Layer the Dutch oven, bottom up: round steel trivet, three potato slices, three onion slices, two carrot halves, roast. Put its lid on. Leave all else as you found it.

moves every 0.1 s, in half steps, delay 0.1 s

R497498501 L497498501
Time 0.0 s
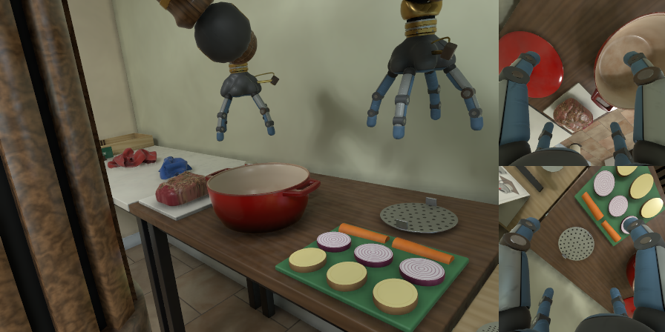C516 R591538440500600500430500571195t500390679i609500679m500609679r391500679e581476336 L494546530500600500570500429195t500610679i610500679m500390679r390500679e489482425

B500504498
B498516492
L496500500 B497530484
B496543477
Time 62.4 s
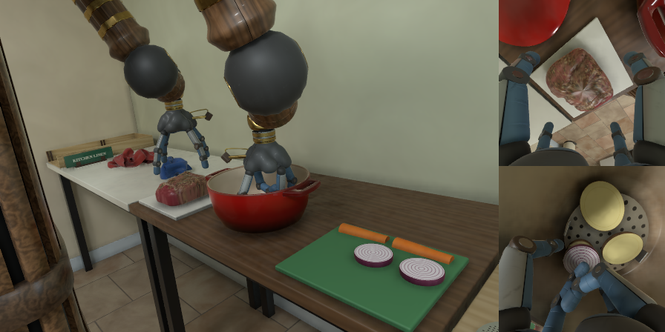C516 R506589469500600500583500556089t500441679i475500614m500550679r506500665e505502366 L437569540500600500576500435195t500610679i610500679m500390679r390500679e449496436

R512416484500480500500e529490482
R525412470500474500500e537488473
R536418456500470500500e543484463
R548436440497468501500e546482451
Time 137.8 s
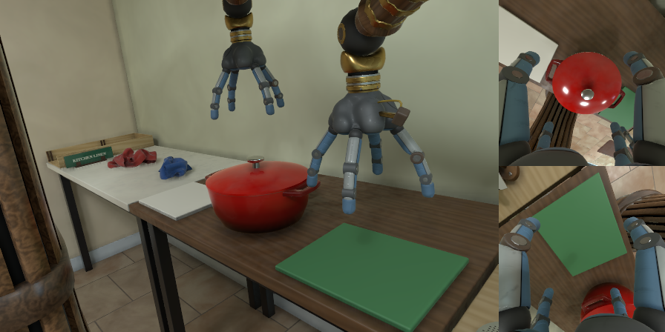C516 R551561410499600500415499553195t500390679i610500679m500610679r390500679e554454312 L499526502500600501587500549195t500610679i610500679m500391679r390500678e492427401

hold
hold
hold
hold
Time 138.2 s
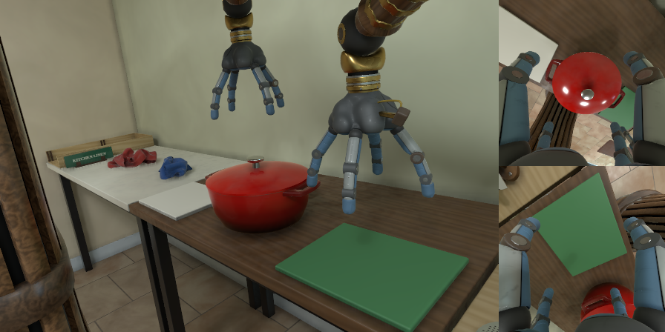C516 R551561410499600500415499553195t500390679i610500679m500610679r390500679e554454312 L499526501500600501587500549195t500610679i610500679m500391679r390500678e492427401

hold
hold
hold
hold
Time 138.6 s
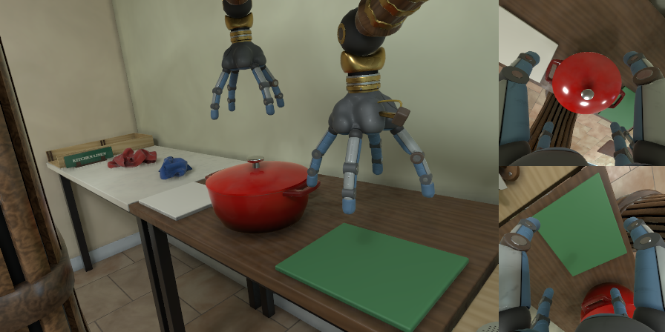C516 R551561410499600500415499553195t500390679i610500679m500610679r390500679e554454312 L499526501500600501587500549195t500610679i610500679m500391679r390500678e492427401

done
